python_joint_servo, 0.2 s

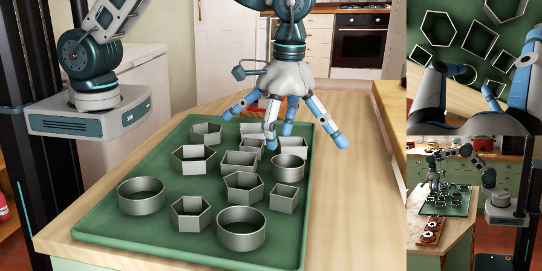R joints 53 -48 36 78 -2 69 -79, 603 -169 89, -6 2 -100, 25 97 1, 55, tips 0 -37 157, 124 0 138, 0 37 157, -124 0 139. Torso joints 582. Base. Camera 673 -891 383, -29 88 -38, 95 30 -3
arm.servo_j([0.933, -0.837, 0.635, 1.355, -0.041, 1.210, -1.375])
arm.gripper.move(0.055)
arm.move_thumb(0.000, -0.037, 0.157)
arm.move_index(0.124, 0.000, 0.138)
arm.move_middle(0.000, 0.037, 0.157)
arm.move_ring(-0.124, 0.000, 0.139)
torso.move(0.582)
base.move(0.000, 0.000, 0.000)

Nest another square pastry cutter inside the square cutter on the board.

arm.servo_j([0.923, -0.706, 0.729, 1.196, 0.001, 1.283, -1.562])
arm.move_index(0.124, 0.000, 0.139)
